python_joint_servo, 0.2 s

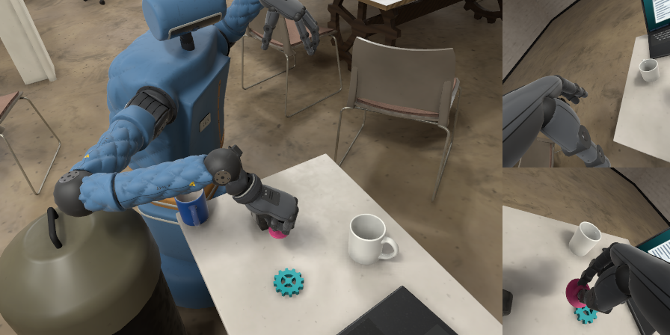R joints -16 97 42 111 92 -62 18, 549 -421 126, -6 6 -100, 98 18 -5, 0, tips 15 38 122, 24 55 124, 6 44 64, -13 42 57. L joints 149 -2 -75 76 -88 105 -100, 483 -86 390, 0 0 -100, -100 0 0, 96, tips 17 13 122, 29 -106 123, 6 -107 125, -18 -107 121. Torso joints 149. Camera 757 -971 815, -32 68 -65, 93 34 -10
right.servo_j([-0.280, 1.693, 0.740, 1.941, 1.609, -1.090, 0.320])
right.gripper.move(0.000)
right.move_thumb(0.015, 0.038, 0.122)
right.move_index(0.024, 0.055, 0.124)
right.move_middle(0.006, 0.044, 0.064)
right.move_ring(-0.013, 0.042, 0.057)
left.servo_j([2.609, -0.038, -1.313, 1.334, -1.536, 1.840, -1.750])
left.gripper.move(0.096)
left.move_thumb(0.017, 0.013, 0.122)
left.move_index(0.029, -0.106, 0.123)
left.move_middle(0.006, -0.107, 0.125)
left.move_ring(-0.018, -0.107, 0.121)
torso.move(0.149)

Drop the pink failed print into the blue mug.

right.servo_j([-0.176, 1.551, 0.788, 2.035, 1.710, -1.264, 0.169])
right.move_thumb(0.021, 0.050, 0.118)
right.move_index(0.023, 0.044, 0.119)
right.move_middle(0.006, 0.045, 0.064)
